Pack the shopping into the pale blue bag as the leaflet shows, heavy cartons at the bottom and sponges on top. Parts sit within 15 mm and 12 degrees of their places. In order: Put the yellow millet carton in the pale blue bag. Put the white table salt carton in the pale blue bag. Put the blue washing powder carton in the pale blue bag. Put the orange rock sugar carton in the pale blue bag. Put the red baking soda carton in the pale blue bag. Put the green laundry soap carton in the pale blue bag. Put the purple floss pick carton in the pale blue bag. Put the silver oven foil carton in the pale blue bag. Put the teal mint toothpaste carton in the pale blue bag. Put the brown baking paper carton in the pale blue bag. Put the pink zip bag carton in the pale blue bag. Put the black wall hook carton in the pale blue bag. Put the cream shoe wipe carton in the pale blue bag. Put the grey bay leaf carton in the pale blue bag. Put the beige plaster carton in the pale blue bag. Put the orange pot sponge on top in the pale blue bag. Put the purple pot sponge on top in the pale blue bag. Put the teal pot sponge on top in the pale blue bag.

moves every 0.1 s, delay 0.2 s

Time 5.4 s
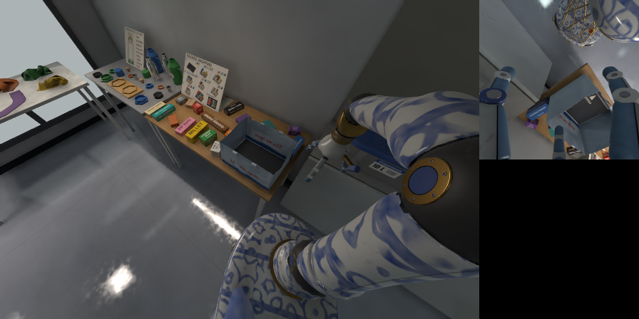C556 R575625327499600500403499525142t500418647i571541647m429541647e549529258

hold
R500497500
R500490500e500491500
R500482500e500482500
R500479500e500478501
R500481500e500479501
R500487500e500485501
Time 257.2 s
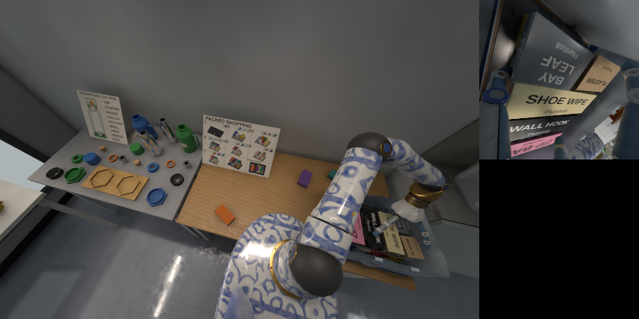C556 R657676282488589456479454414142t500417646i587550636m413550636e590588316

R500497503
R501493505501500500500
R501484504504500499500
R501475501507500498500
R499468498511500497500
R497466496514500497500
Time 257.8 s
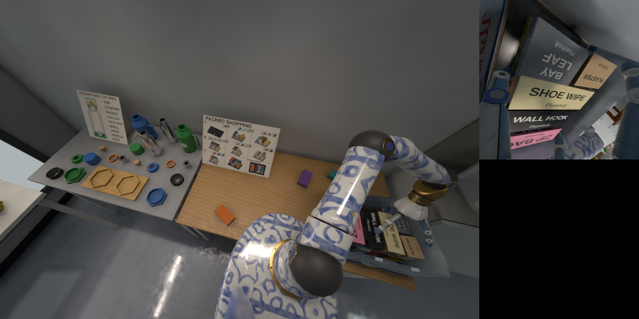C556 R657668283490592463478461410142t500419647i587550636m413550636e589582314

R495470495515500496500
R494477494515500496500
R493486495512500497500
R495493497508500499500
R497498499504500500500
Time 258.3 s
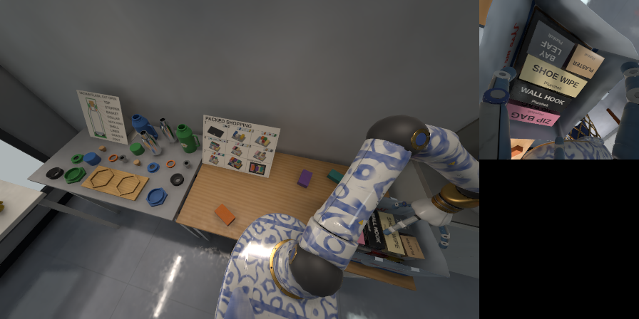C556 R655656282496599485477485404142t500419647i587550636m413550636e584562304

hold
hold
R495499506500498500500
R489498513500495501500
R480497523501490501500
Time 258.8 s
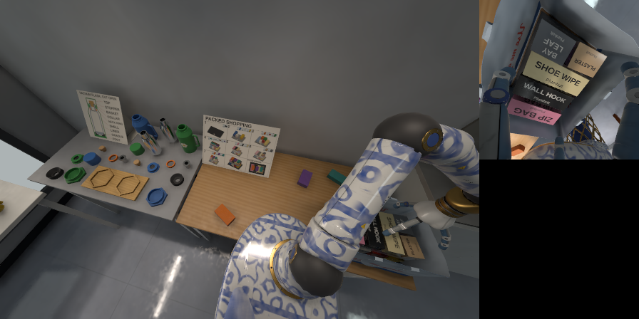C556 R653656282497599489478489403142t500419647i587550636m413550636e582559302

R474496532501486501500
R467498537501484502500e469490506
R463500539501482502500e467490505
R462501538501481502500
R461501536502480502500
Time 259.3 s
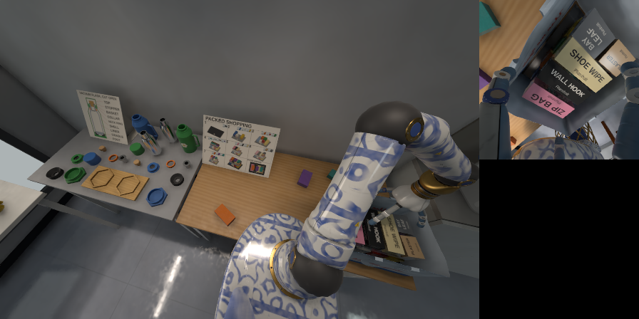C556 R638655299498599490504490401142t500419647i587550636m413550636e568554304

R461502534502481502500
R460502532501481502500
R460502530501481502500
R460502528501481502500
R460504525501481502500
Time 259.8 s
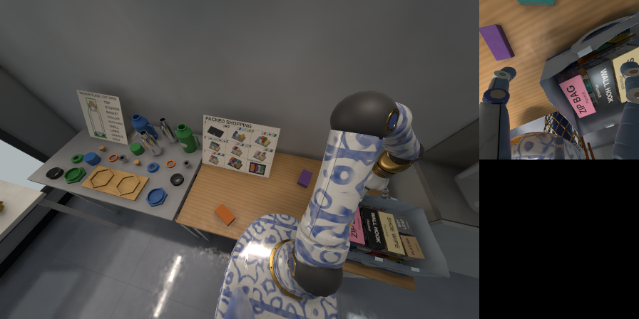C556 R617656317499600491539493408142t500419647i587550636m413550636e553548302

R459505523502481502500
R459508520502481502500
R459511518501481502500
R459513516501481502500
R458513514501481502500
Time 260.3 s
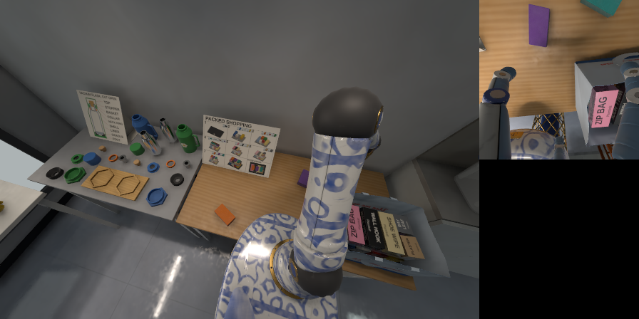C556 R592660329499600493572496430142t500419647i587550636m413550636e543545299

R458513511502481502500
R458513509501481501500
R457513507501481501500
R456514505501481501500e484500497
R457514502502481502500e485500497
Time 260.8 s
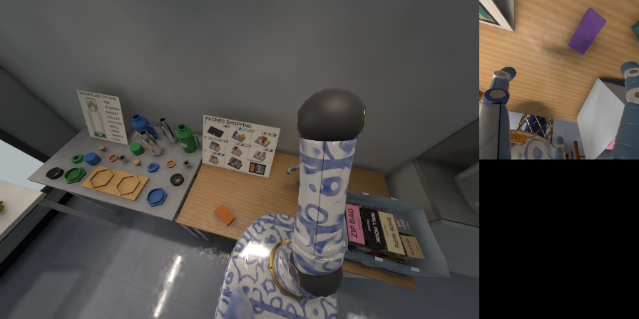C556 R572667334500600494590498457142t500419647i587550636m413550636e535544297

R456513501501481502500e486500497
R456513498501481501500
R456513496501481501500
R455513493501481501500
R455513492501481501500
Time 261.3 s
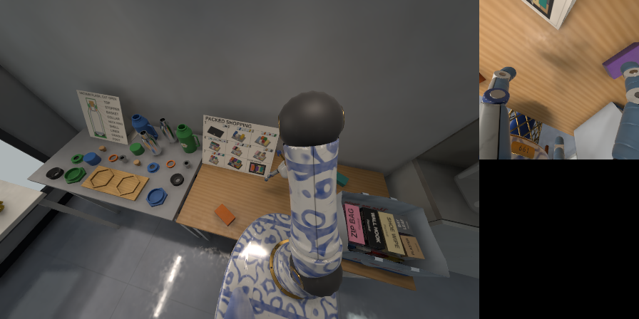C556 R548675333500600496600500491142t500419647i587550636m413550636e527545295

R454514489501481501500
R453514487501481501500
R453513485501481501500
R453513483501481501500
R452513481501481501500
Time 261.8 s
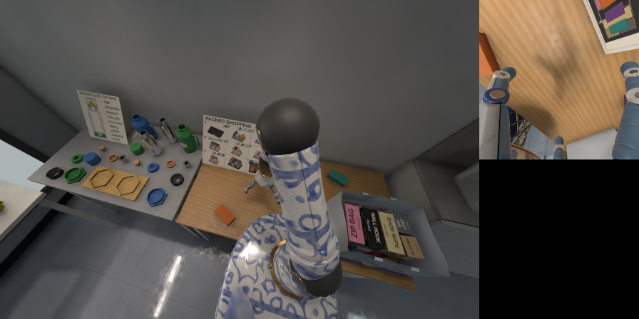C556 R523682327501600497596500526142t500419647i587550636m413550636e518546293

R451514479501481501500
R452514477501481501500
R453513475501481501500
R456511475501483501500
R461510477501485501500
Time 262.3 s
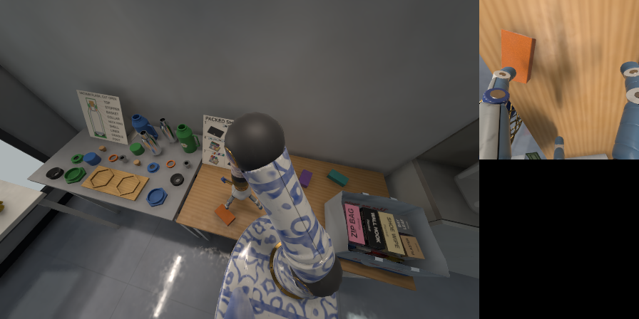C556 R498690315501600499581500559142t500419647i587550636m413550636e504551288

R471508482500489501500
R481505488500493500500
R491502494500496500500
R497500498
hold
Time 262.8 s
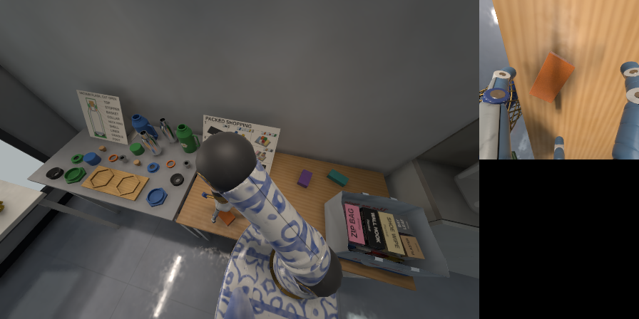C556 R484693306501600500569499572142t500419647i587550636m413550636e495554282

hold
Rt500489495i494497505m505496505
Rt500496498i483490510m516490510
Rt500497498i483490510m517490510
Rt500501500i483490509m518490509
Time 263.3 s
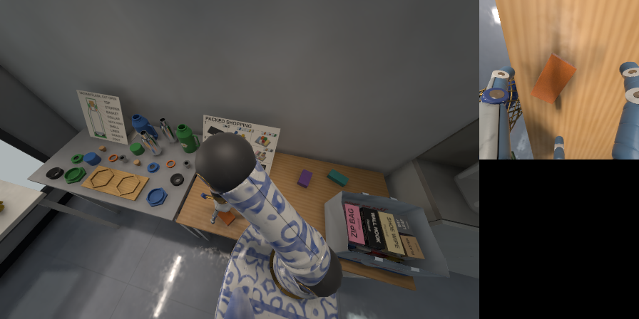C556 R484693306501600500569499572142t500413644i578545642m421545643e496554282

Rt500501500i483490506m515491506
Rt500501500i486492504m513493504
Rt500502501i490494502m510495502
Rt500505502i492495501m507496501
Rt500506502i493496500m506496500
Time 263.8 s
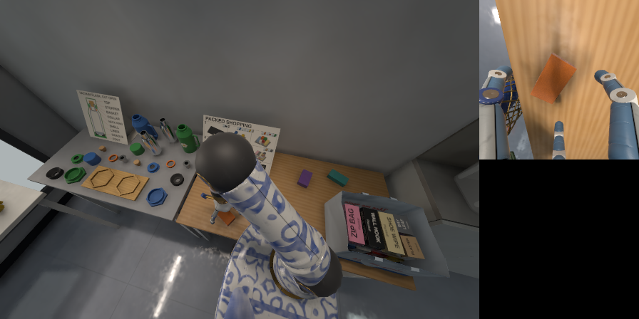C556 R484693306501600500569499572129t500416645i557533650m442534650e496554282

Rt500506502i493496500m506496500
Rt500506501i494497499m506497499
Rt500506501i494497499m506497499
Rt500506501i495497499m506497499
R501503500t500507500i495497498m506497498
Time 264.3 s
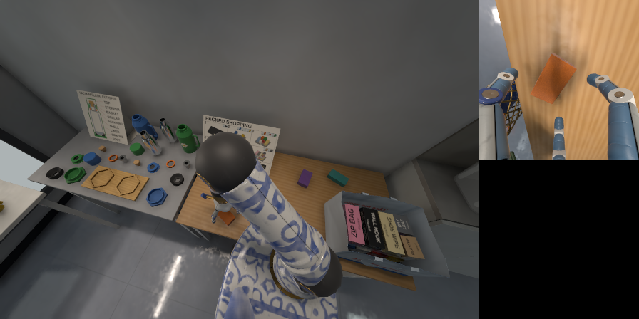C556 R484693306501600500569499572108t500426647i547528649m451529649e496554282

R503506500t500508500i495497498m506497498
R503511500t500509499i495497498m505497498
R502515500t500509499m504497499
R500522500
R500526500
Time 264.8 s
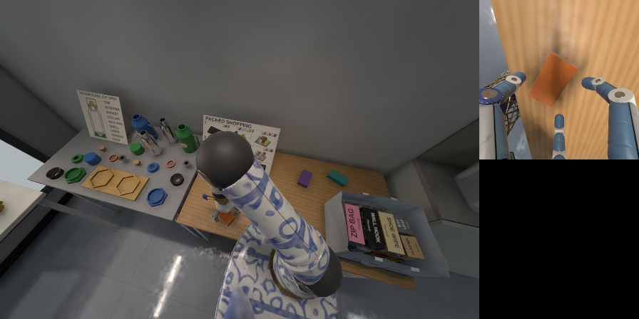C556 R485698306501600500569499572090t500437647i541524647m458525647e495557286

R499519499
R498509497
hold
R499501499
hold
